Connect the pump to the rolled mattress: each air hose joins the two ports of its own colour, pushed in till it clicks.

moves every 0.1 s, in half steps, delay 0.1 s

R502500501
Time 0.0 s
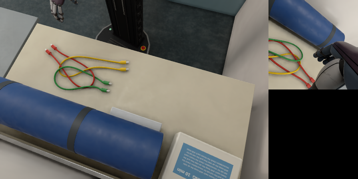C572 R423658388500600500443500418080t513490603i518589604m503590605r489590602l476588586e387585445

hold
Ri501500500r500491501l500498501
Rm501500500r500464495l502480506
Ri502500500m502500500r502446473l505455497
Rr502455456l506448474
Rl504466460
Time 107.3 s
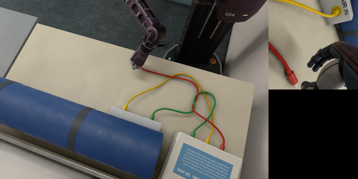C572 R492708354469589534460520411026t512520604i520559605m506559605r492534555l482533550e485646418

R503502499
R501508503496500505500
R500516504489498510500
R498524508484496515500
R499530511481496517500
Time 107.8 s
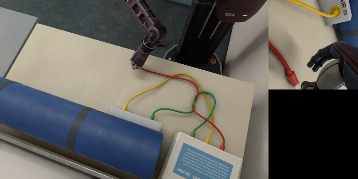C572 R492711354463589528460512409026t512520604i520559605m506559605r492534555l482533550e485646419

R499536511478498518500
R500538509476498517500
R502538505478498514500
R504536502480498510500
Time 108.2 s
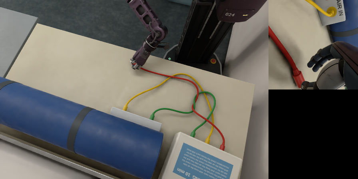C572 R491718356453587514461494408026t512520604i520559605m506559605r492534555l482533550e485646419

R503528499484500506500
R503520499489500504500
R503510499495500502500
R502504501
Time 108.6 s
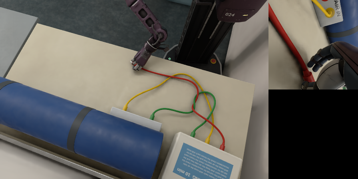C572 R491722356450587507462485409026t512520604i520559605m506559605r492534555l482533550e485648416

hold
Rt501504501i500495500m500495500
hold
Ri500495500m500495500
Rt501505500i500494500m500495500
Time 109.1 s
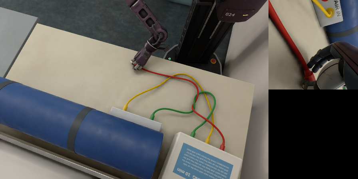C572 R491722356451587507462485409019t511523605i520555605m506555605r492534555l482533550e485648416

Rt501506500i500495500m500495500
Rt501506500i500494500m500495500
Rt501503499i500498499m500499499
Rt502511497i499495498m499496498r500500499l500500499
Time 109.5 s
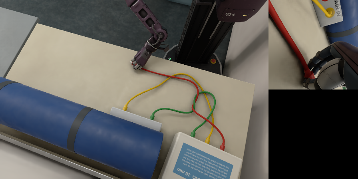C572 R491722356451587507462485409013t511525605i520550606m506551606r492534555l482533550e485648416

Rt503519493i498492497m499492496r500500497l500500498
Rt503518494l501500498
Rl501500498
Ri499491497r500500498l501501498
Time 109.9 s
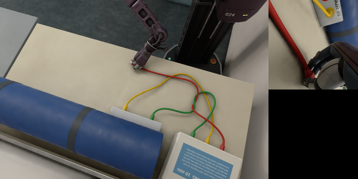C572 R491723356451587507462485409011t512527604i520550606m505551605r492534553l482533548e485648416

Rr500500498
Rr500500498l500500498
hold
Rm500492497r500500498l500500498
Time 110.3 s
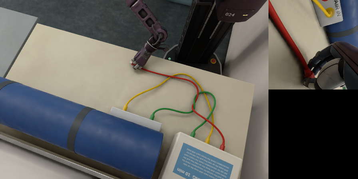C572 R491722356450587506462485409011t512527605i520550605m505551605r492534551l482533546e485648416

R501490494503496499500
R495472487510490498500
R494450475518480495500t502517494r500501498l500501498
R494434466523468493500
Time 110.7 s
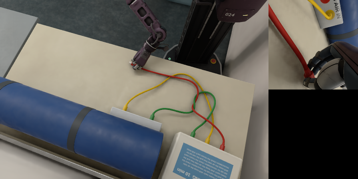C572 R490718353451587509467491406011t512527605i520550605m505551605r492534549l482534544e486646420

R500434458520456496500
R508450455512446497500t503519493i498490497m499491496r500501499l500501499
R514470456506442501500t503521492i498489496m499490495
R518482458502440501500t503523491i497488496m499489495r500501499
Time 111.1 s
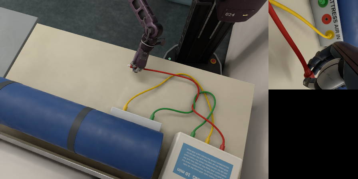C572 R491708345452588501501502400010t512527604i521550606m505551605r492535547l482535543e487643425

R520488458500440500500i497488495r500501499
R520488458500442500500m500489495
R517488459500442500500
R517488459500440500500e496490485
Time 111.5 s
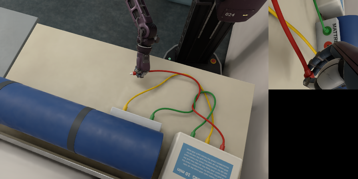C572 R495705336455588483540502408010t512527605i520549605m505550605r492536547l482535542e487640424

R518488458498440499500e495492478
R518488458498440499500e493496472
R516490457499442502500
R516488457497442501500
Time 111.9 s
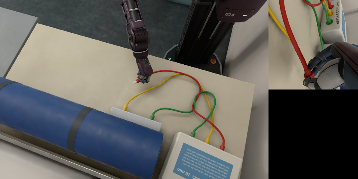C572 R498703327466587466572501431010t512527605i520549605m505550605r492536547l482535542e485640418

R516492452498440499500
R513496444499440497500
R509502435500442500500
R501508428500444500500
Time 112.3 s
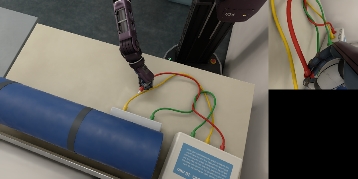C572 R500702316482587455594501465010t512527605i520549605m505550605r492536547l482535542e484646406

R498512430500454500500
R496512443500464500500
R497508463499478502500t503521492i498490496m499491496
R499504484499488502500t503518494i499491497m499492497
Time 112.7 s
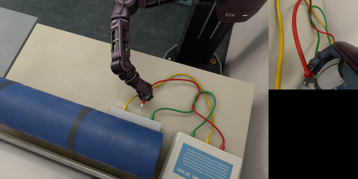C572 R499705305495588452599500490010t512527605i520549605m505550605r492536547l482535542e485653390

hold
Rm500492497
Rt502518494
hold
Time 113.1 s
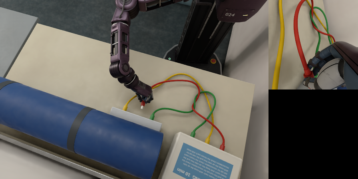C572 R499705304496587452600501492010t512527605i521550606m505550605r492536546l482535542e485653389

hold
R503498504
hold
hold
hold
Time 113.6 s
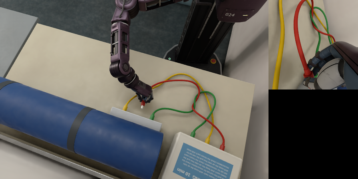C572 R499705304495587452600501492010t512527605i521550606m505550605r492536547l482535542e485653389

R496508494500504500500
R490518489501506498500
R487526481501508498500
R485528475500508500500
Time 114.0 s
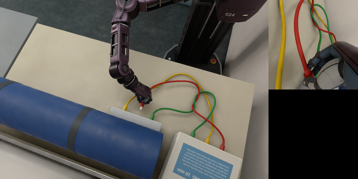C572 R497708302495588452599500488010t512527605i521550606m505550605r492536547l482535542e486654387

R486520473500506500500
R490510475500504500500
R493502481
R497498488
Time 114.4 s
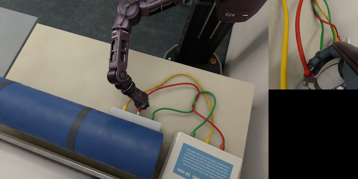C572 R495711297493588453599500485010t512527605i521550606m505550605r492536547l482535542e488657382

R498498490
R500498491
R498498490
R498498490
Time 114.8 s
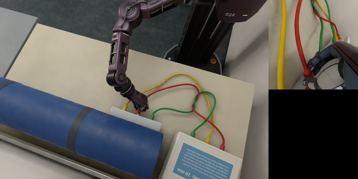C572 R494711296493588452599500485010t513527605i521550606m505550605r492536547l482535542e488658380

Rt502519493m500491496
Rt502521492i497489496m500490496
Rt502523491i497487495m499489495
Rt502524491i496487495
hold
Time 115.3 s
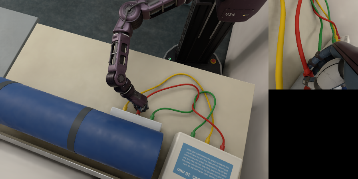C572 R494711295493588452599500485009t514528605i522550606m505550605r492536547l482535542e489658379

R499500493t503528487i496484493m500486493
R496502489t503529486i497483493m500485493
R494502488i496482493
R493502486t502530485
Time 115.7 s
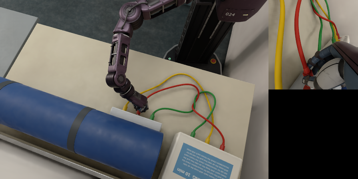C572 R494711294493588452599500485009t514529605i522551606m506550606r492536547l482535542e489658378

R497502488501500507500
R495500487506502520500
R496502485509502528500
R494500484511502534500
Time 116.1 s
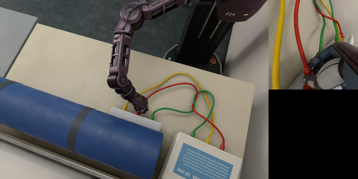C572 R494711294485588456599510486009t515530604i520553607m505551606r492536547l482535542e489657376

R494500484511502534500
R493500481511502534500
R493502481509502533500
R492502480510502536500
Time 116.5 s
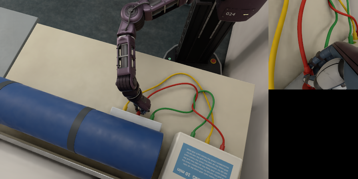C572 R493710293466586463594532488009t514531604i520553607m505552606r492536546l482535542e490655373

R492502483507502528500e507486481
R492500485503502517500
hold
hold
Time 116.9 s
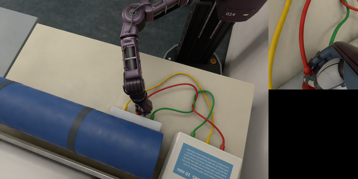C572 R493710293456583466589544490009t514531604i520553607m505552606r492536546l482535542e491653371

R493502492
R495502497
R498502504
R498502508t502521491i498484495m499486494
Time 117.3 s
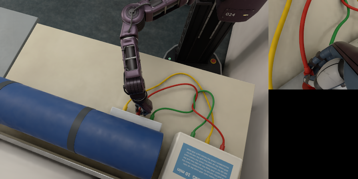C572 R494710293456583466589544490009t514531604i520553607m505552606r492536546l482535542e491653372

R498502508t501508498i500495499m500495499
Rt501499500i500502500m500501500
Rt501498500i499504500m501503500
Rt501496499i499506499m500505499
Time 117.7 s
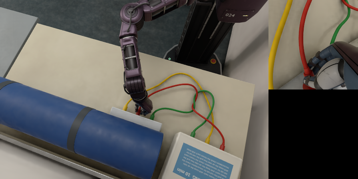C572 R493710293455582465589544489013t513528604i520555607m505554606r492536546l482535542e490653373

Rt500491500i499508499m500508499r500498502l500499503
Ri500505499r500498505
Rt499495500i500501499m500504499r500499504l501498505
Rt499498500m500499499r500500506l500499502
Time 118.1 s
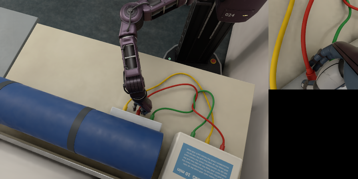C572 R493711294455582466589544489028t513521604i520561606m505561605r492534550l482534546e490653374

Rm500497500r500500504l501498503
R504496502i500499500r500500504
R509482500l501500503
R514464498l500500501
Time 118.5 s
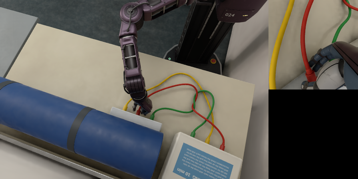C572 R493710294455582466589544489026t513520604i520559605m505559605r492534555l482532549e490652374

R519444498l500500501
R521432503l500500501
R524426525
R525428550
